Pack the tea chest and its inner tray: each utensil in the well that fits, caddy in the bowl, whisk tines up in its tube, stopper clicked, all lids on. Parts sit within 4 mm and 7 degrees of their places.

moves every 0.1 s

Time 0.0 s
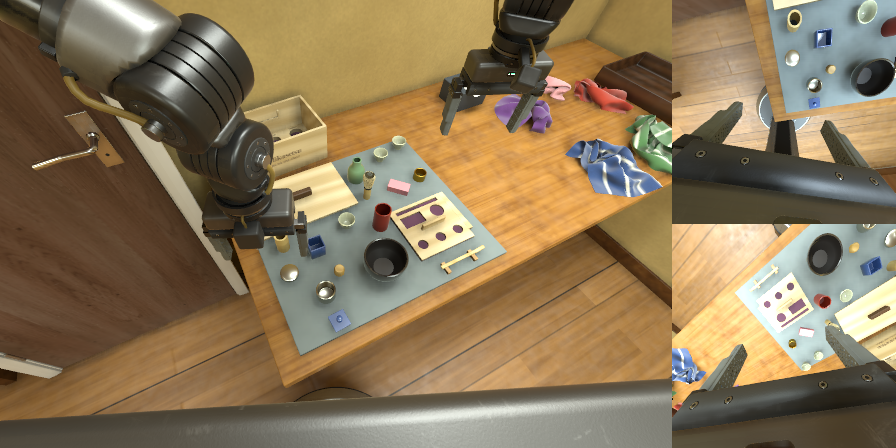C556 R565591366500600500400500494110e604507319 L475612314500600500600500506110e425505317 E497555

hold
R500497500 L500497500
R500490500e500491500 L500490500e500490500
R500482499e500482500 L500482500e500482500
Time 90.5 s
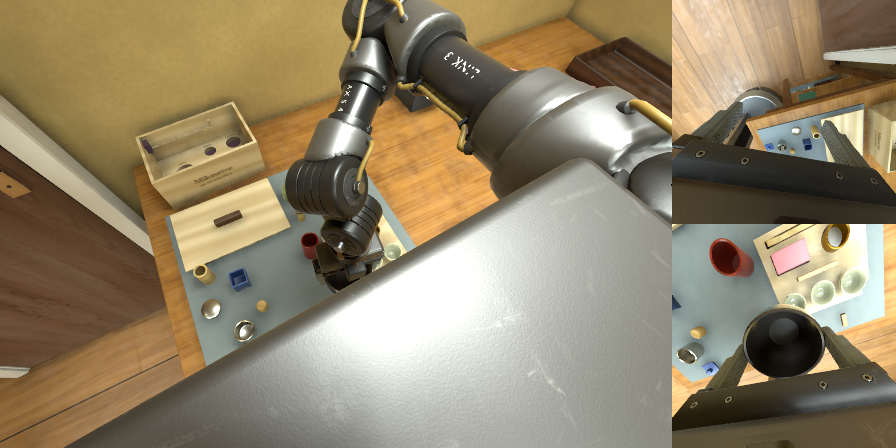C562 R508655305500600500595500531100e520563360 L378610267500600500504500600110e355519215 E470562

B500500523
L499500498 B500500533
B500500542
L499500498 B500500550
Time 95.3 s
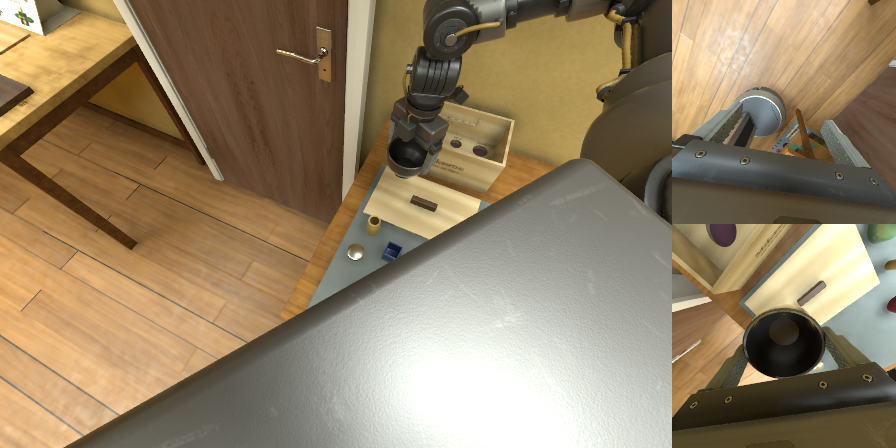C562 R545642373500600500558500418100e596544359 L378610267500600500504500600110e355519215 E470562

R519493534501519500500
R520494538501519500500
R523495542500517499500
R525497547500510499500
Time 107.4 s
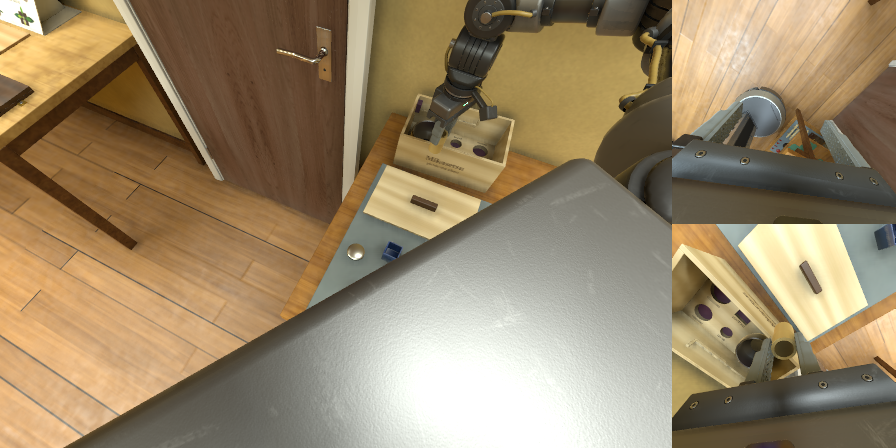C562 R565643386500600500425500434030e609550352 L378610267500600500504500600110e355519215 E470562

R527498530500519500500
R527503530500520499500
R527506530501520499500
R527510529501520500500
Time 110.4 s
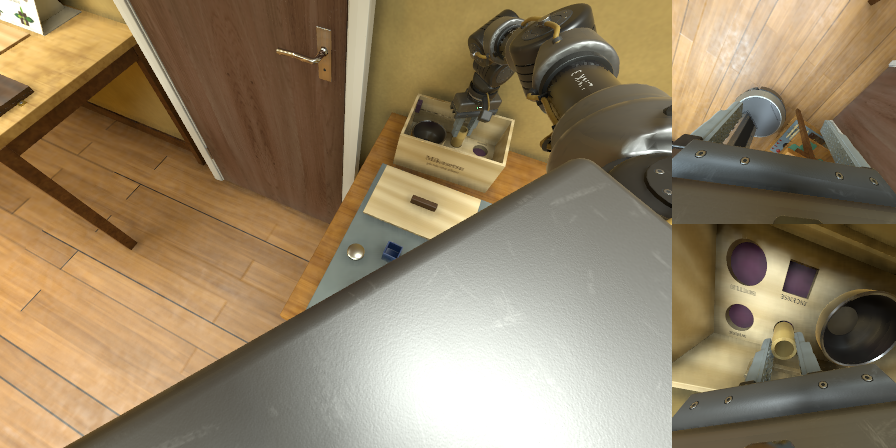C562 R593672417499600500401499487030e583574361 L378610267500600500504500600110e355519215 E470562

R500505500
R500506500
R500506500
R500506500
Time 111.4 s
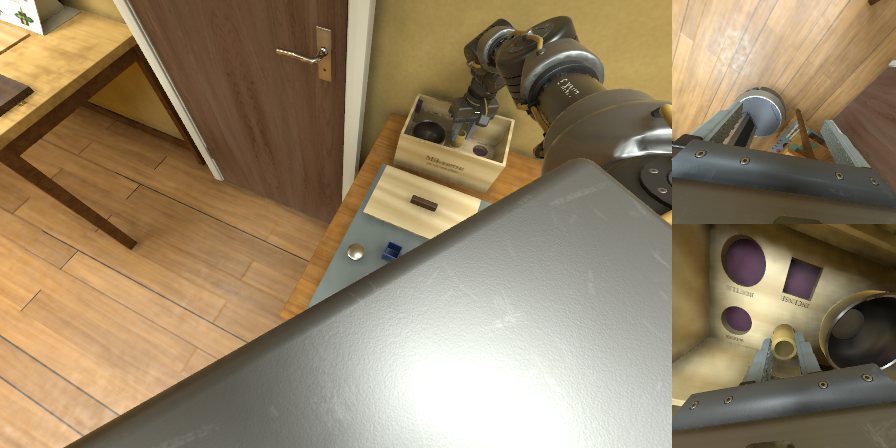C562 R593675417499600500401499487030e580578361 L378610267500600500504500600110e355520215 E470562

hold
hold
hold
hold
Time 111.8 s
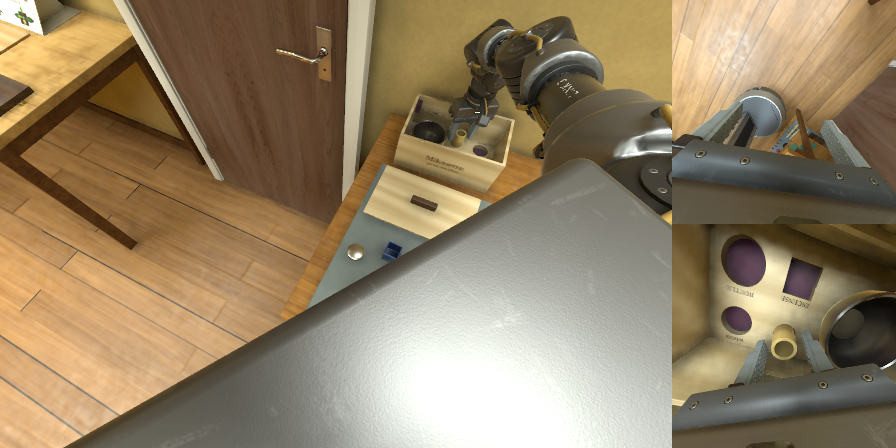C562 R593675417499600500401499487048e580578361 L378610267500600500504500600110e355519215 E470562

R500492500
R500482500
R500468499
R499458497
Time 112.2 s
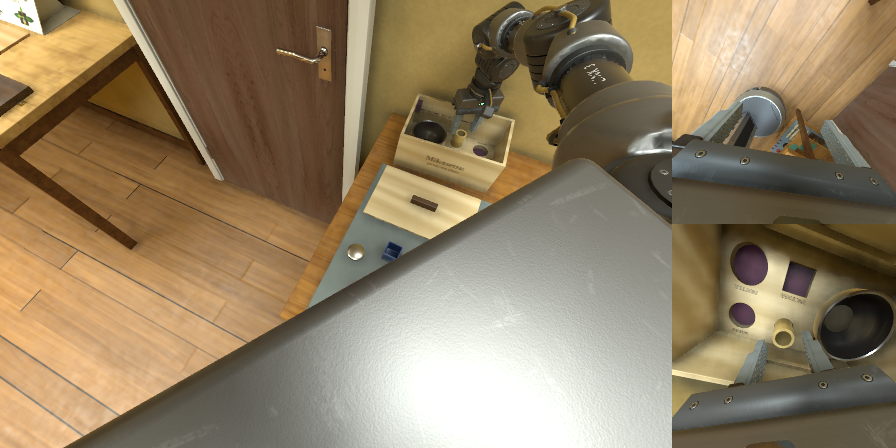C562 R593666417500600500401500487048e586571361 L378610267500600500504500600110e355520214 E470562

R495457490
R489464482500499500500
R481475471500495500500
R475486460499491500500e535483482
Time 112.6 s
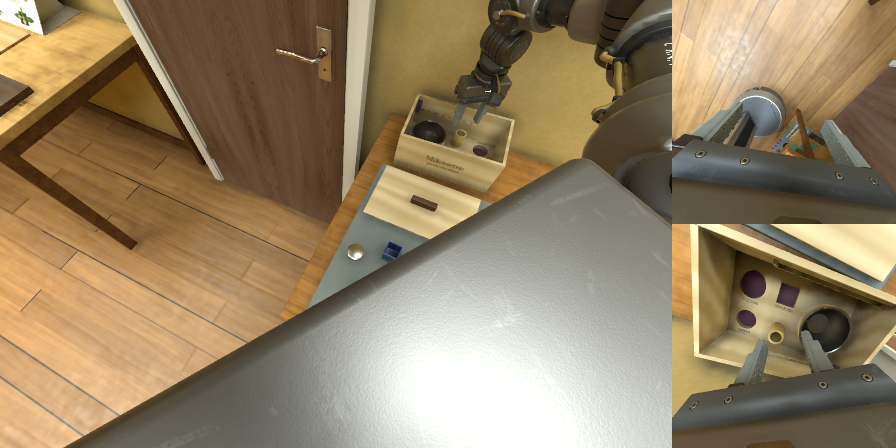C562 R588653408500600501402500482048e602558356 L378610267500600500504500600110e355519215 E470562

R471495453499487500500e528489485
R468499451499484500500
R468501450499482500500
R468503450499482501500
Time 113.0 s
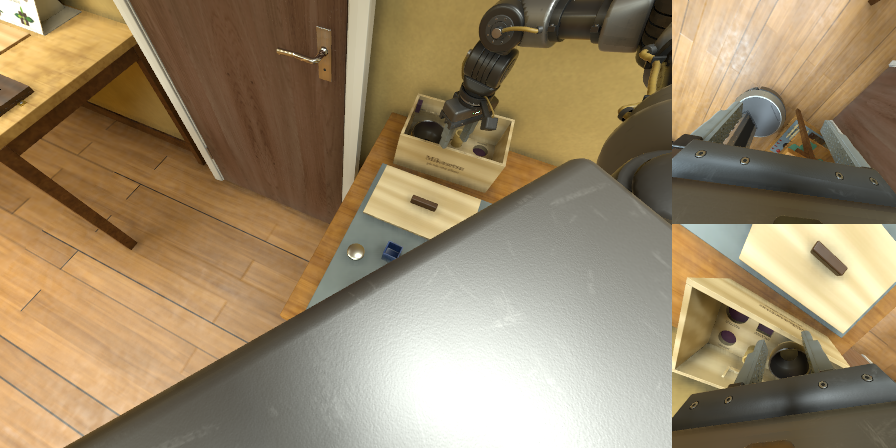C562 R575652388501600501408501460048e612555350 L378610267500600500504500600110e355519215 E470562

R469505450499482501500
R469508450499482500500
R469510451499482500500
R469512452499482500500e489505508
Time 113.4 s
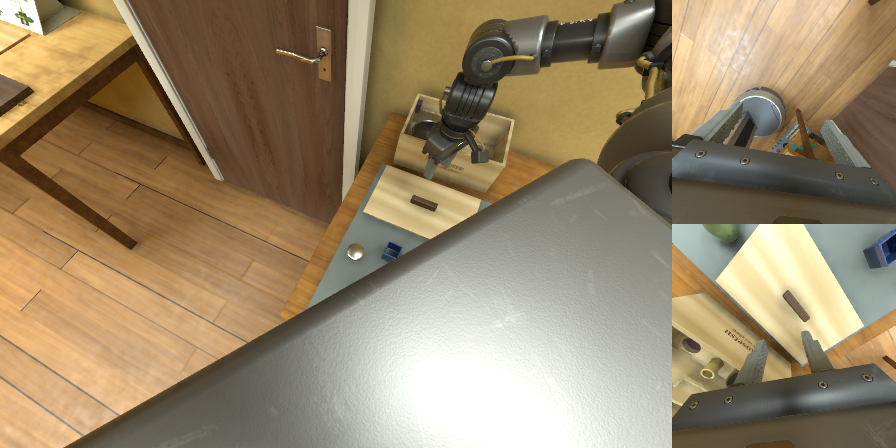C562 R562655368500600501422501438048e613557350 L378610267500600500504500600110e355519215 E470562

R469512452499482501500
R469512452499482501500
R470512452499482500500
R470512452499482500500
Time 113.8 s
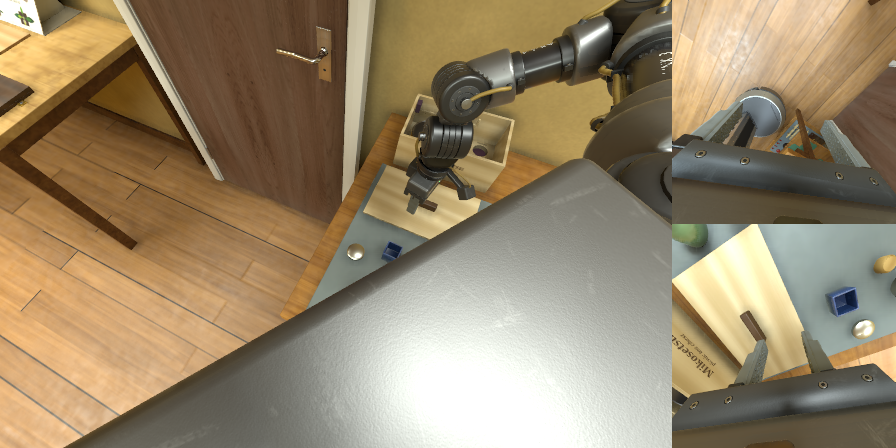C562 R549660348500600500441500420048e604561355 L378610267500600500504500600110e355520215 E470562

R471512455499485500500e461517517
R473512457500488500500e456519516
R476510462500492500500e458518514
R480508469
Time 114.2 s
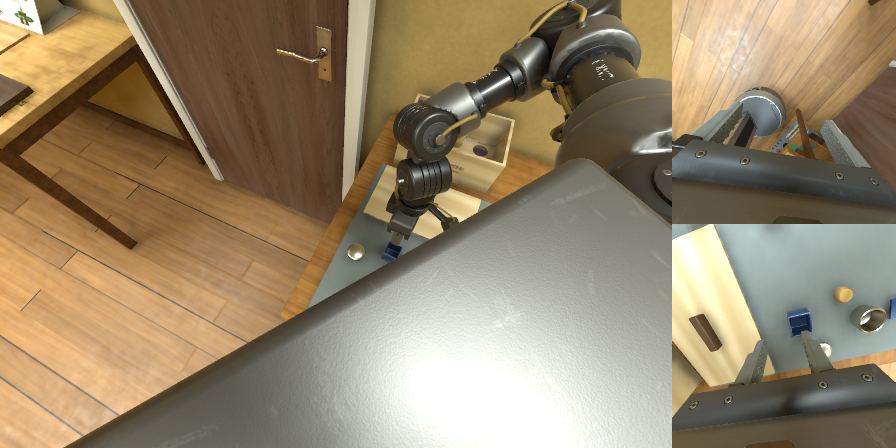C562 R539665331500600500454500411048e587569361 L378610267500600500504500600110e355520215 E470562

R486510478
R492514488
R497513494
R500510498
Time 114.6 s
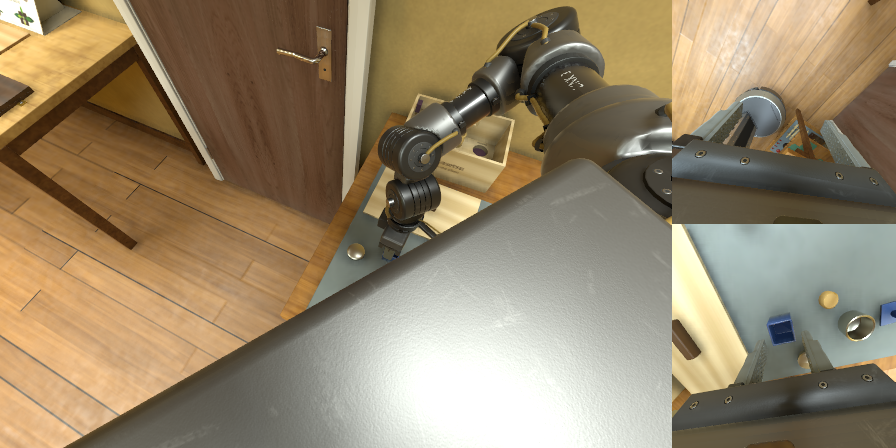C562 R536669326501600500454500411048e579575362 L378610267500600500504500600110e355519215 E470562

R500506500
hold
hold
hold
R502508500500499500503
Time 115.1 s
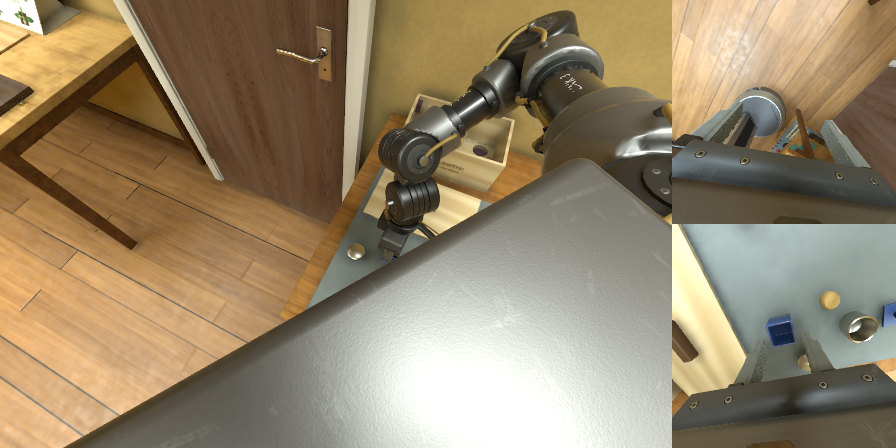C562 R536671326500600500454500411048e579576362 L378610267500600500504500600110e355519215 E470562

R504515501
R504516501
R502512501
R500507500
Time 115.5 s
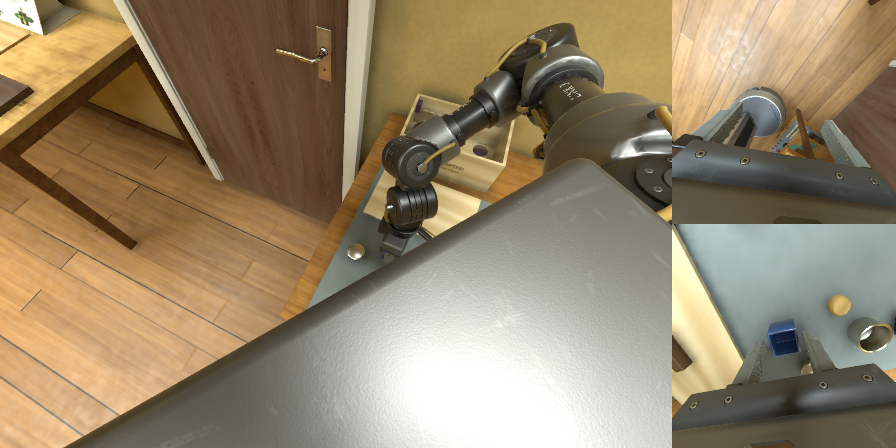C562 R537677326500600500454500411051e581580360 L378610267500600500504500600110e355520215 E470562

hold
hold
hold
hold
R501500500500500500460
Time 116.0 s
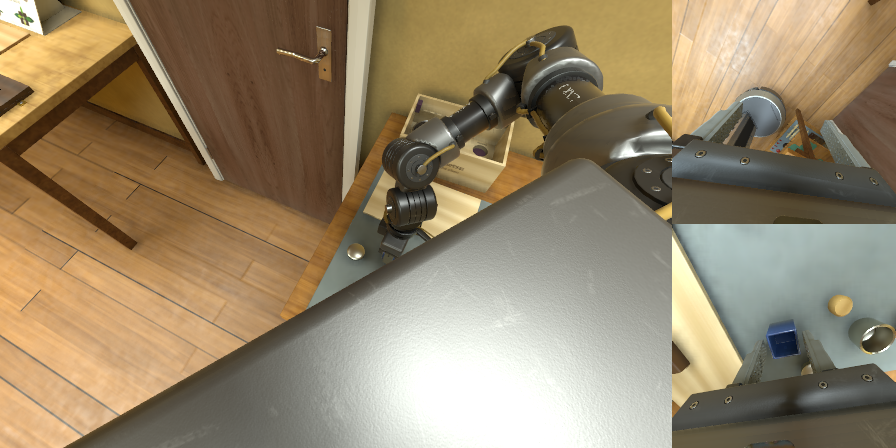C562 R537677326500600500454500411051e581580360 L378610267500600500504500600110e355520215 E470562

R500500500500500500460
R500500499500500500460
R500500499500500500462
hold
hold
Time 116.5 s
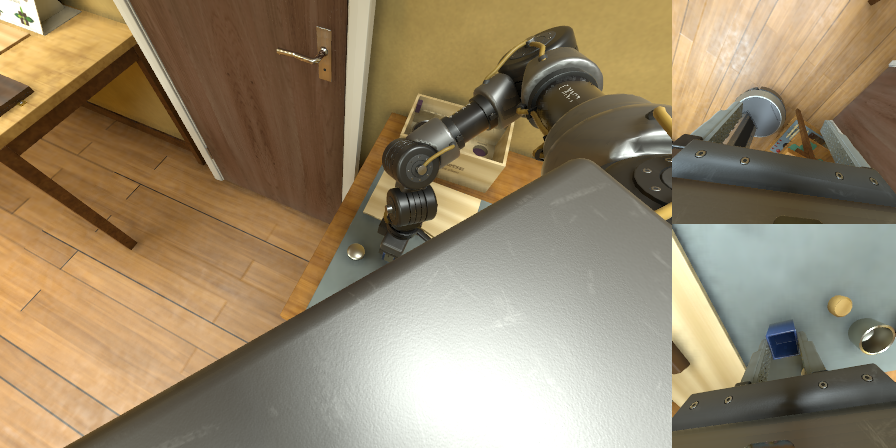C562 R537677326500600500454500411037e581580360 L378610267500600500504500600110e355519215 E470562

R500494500
R500485500
R503479506500498500500
R508477516500495500500
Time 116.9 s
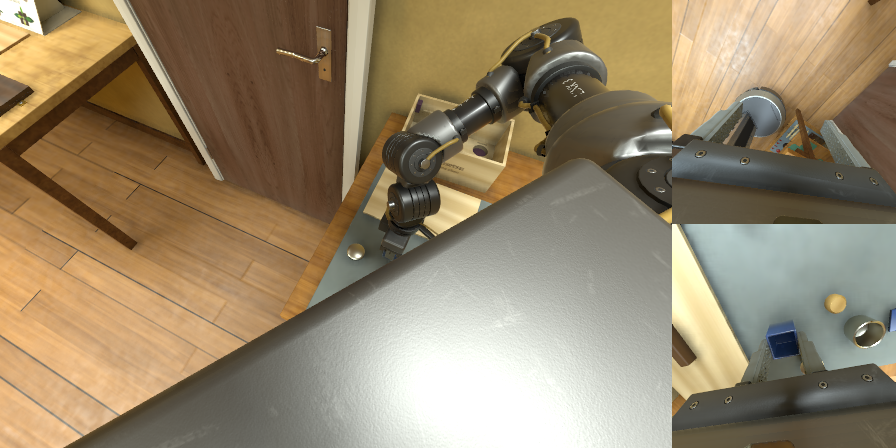C562 R537672327500600500455500411037e582577361 L378610267500600500504500600110e355519215 E470562

R513478526500490500500
R517480531500485500500
R518482534500482500500e530473494
R518482534500481500500
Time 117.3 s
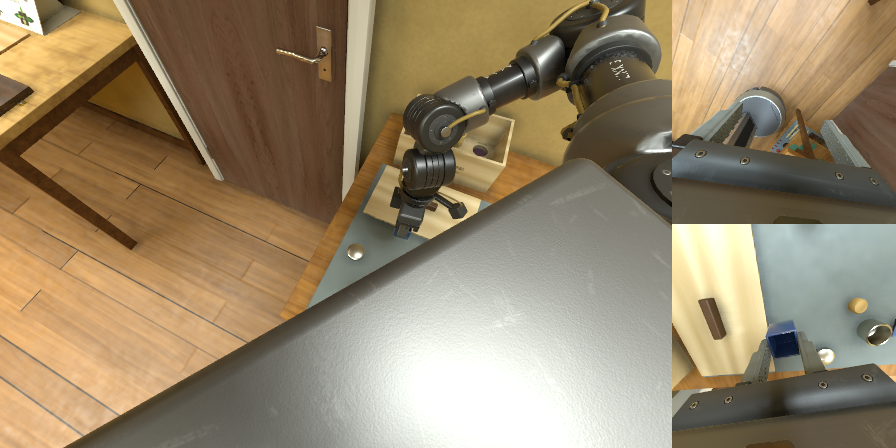C562 R543664339500600500474500404037e594566359 L378610267500600500504500600110e355520215 E470562

R517483533500481500500
R517484533500481500500
R518484533500480500500
R518484533501480500500
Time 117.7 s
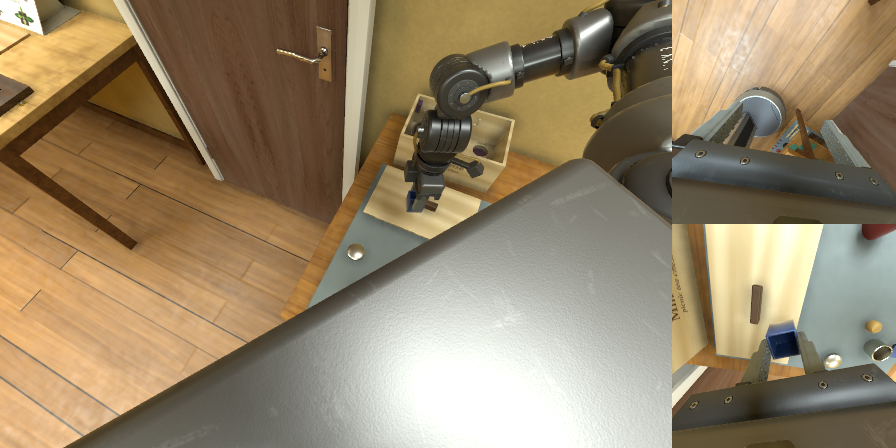C562 R550658351500600499497499400037e604559355 L378610267500600500504500600110e355520215 E470562

R518484533501480500500
R518484533500481499500
R519483534500480499500
R518484534501480500500
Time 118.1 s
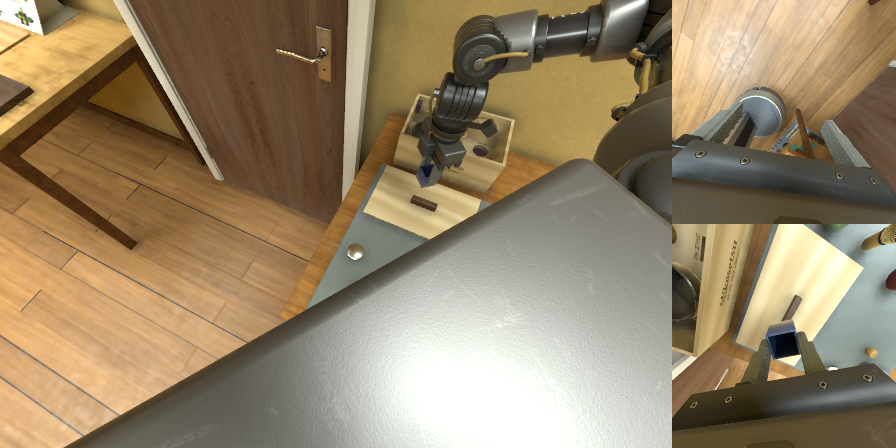C562 R558650367500600499529499404037e610554352 L378610267500600500504500600110e355520215 E470562

R519485533501480500500
R520486533500480500500
R520488533500480500500e501491501
R521491534500480500500
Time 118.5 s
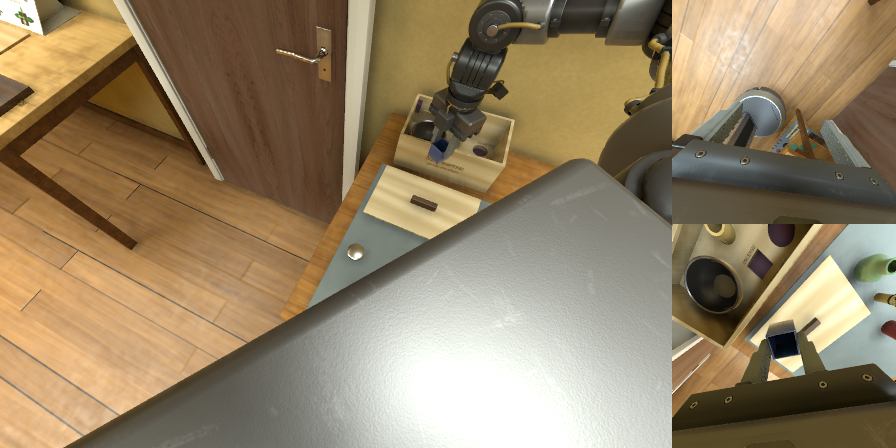C562 R565645379500600499552500415037e612551350 L378610267500600500504500600110e355519215 E470562

R521494534501480499500
R523498534501480499500
R524505532501480500500
R526512528501481500500
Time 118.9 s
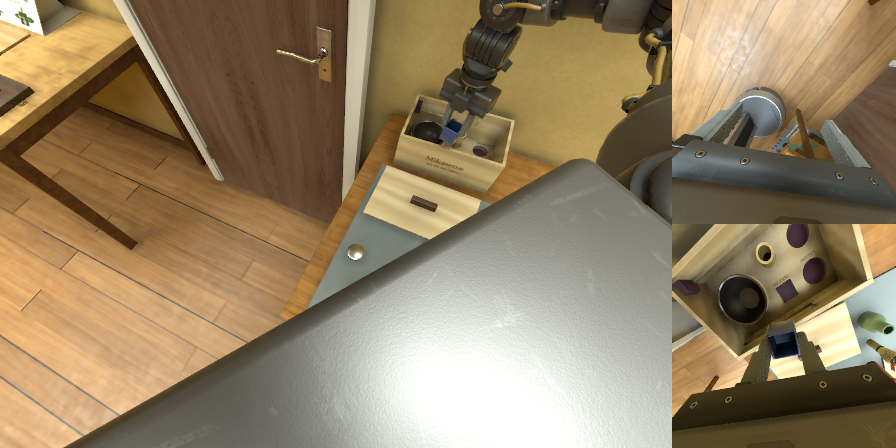C562 R574643394500600500574500433037e610551352 L378611267500600500504500600110e355520215 E470562

R524521520501481500500
R521531512500481500500
R517538503500484499500
R511539496501490499500
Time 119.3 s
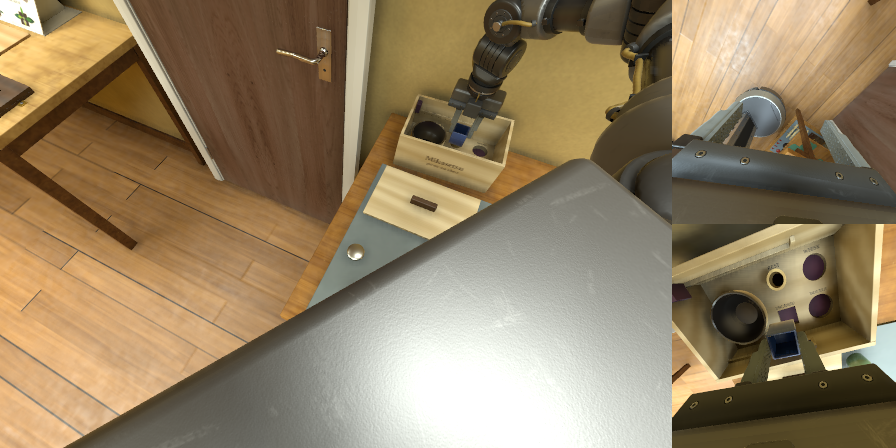C562 R584656401500600499591500457037e607555354 L378610267500600500504500600110e355520215 E470562

R506536493501494500500
R503530494e496513502
R501522497e494508503
R499516499
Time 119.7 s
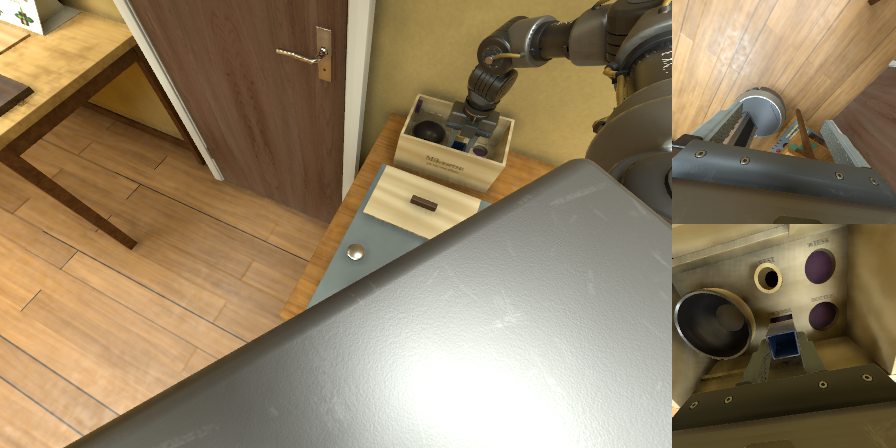C562 R586668399500600500593500462037e605561354 L378610267500600500504500600110e355520215 E470562

R499511500
R500508500
R500505500
hold
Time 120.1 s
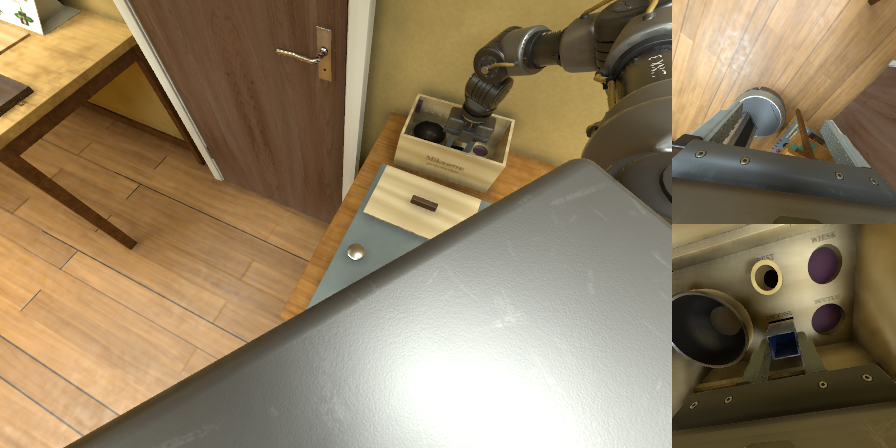C562 R586672399500600500593500462037e604563355 L378610267500600500504500600110e355519215 E470562

R500501500
hold
hold
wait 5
R500501499
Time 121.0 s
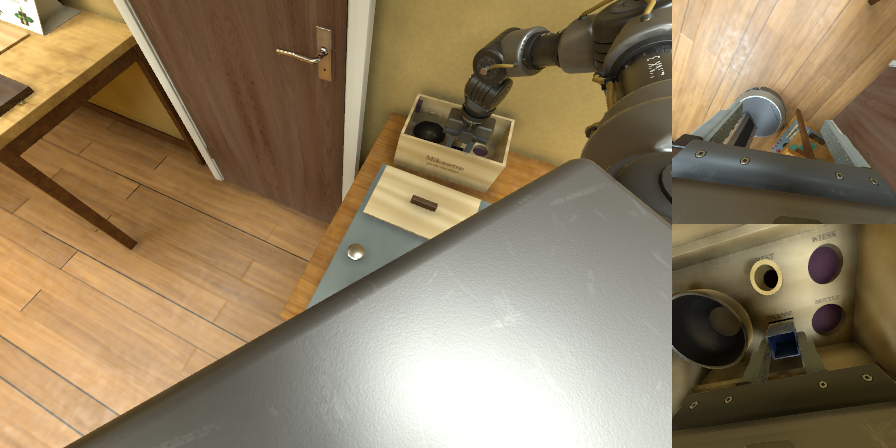C562 R586672399500600500593500462037e603563355 L378610267500600500504500600110e355519215 E470562

R499502499
R499504499
R499505500
R500506500
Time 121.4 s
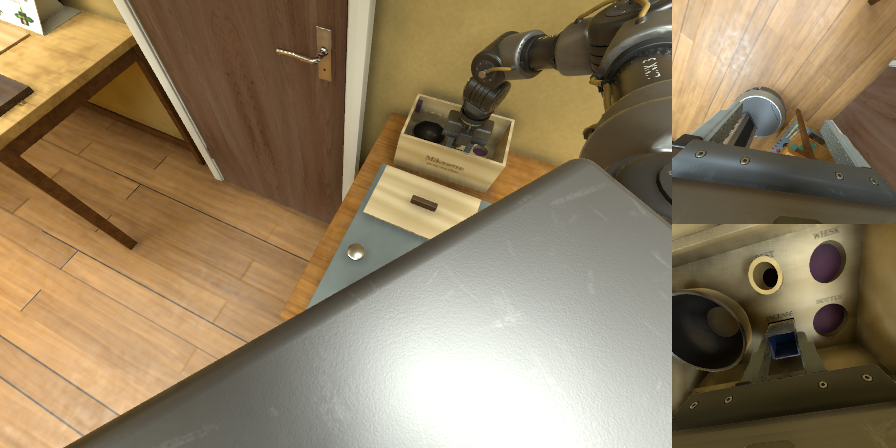C562 R586674399500600500593500462037e603564355 L378610267500600500504500600110e355519215 E470562

R500506500
R500506499
R500505499
R500505500
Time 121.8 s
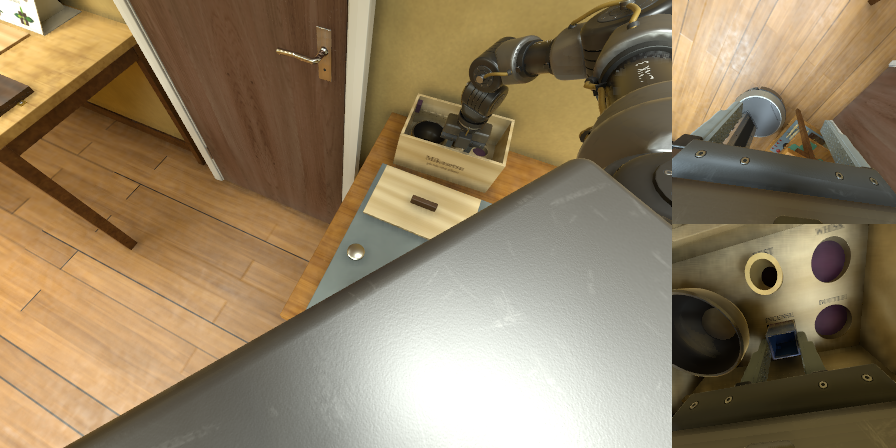C562 R586677399500600500593500462037e602565355 L378610267500600500504500600110e355519215 E470562

R500504500
R500503500
hold
R500500500
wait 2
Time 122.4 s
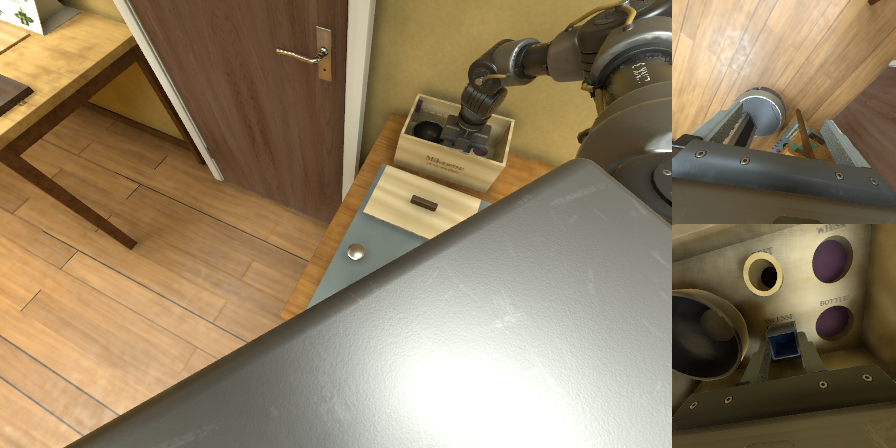C562 R586678399500600500593500462037e601566355 L378610267500600500504500600110e355519215 E470562

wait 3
R500500500500500500510
R500500500500500500507
hold
hold
